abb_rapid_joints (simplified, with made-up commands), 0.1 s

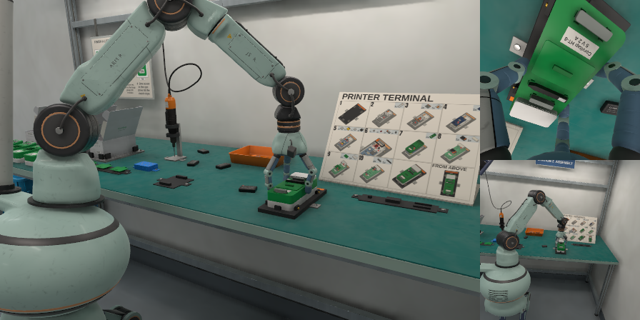R joints 48 30 97 10 46 -145, 326 -392 847, 0 -2 -100, 1 100 -2, 86, tips 0 -50 148, 41 31 146, -40 31 146. Torso joints 191. Base. Camera -538 -808 1172, 81 54 -25, 54 -84 -4
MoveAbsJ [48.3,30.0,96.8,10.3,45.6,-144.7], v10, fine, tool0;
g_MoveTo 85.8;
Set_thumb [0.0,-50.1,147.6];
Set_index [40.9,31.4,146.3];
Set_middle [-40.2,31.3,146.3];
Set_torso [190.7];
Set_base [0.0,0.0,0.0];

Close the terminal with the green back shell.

MoveAbsJ [48.2,30.3,96.7,10.4,45.6,-144.7], v20, fine, tool0;
g_MoveTo 72.3;
Set_thumb [0.0,-51.1,147.6];
Set_index [40.9,31.4,147.3];
Set_middle [-40.2,31.3,147.3];
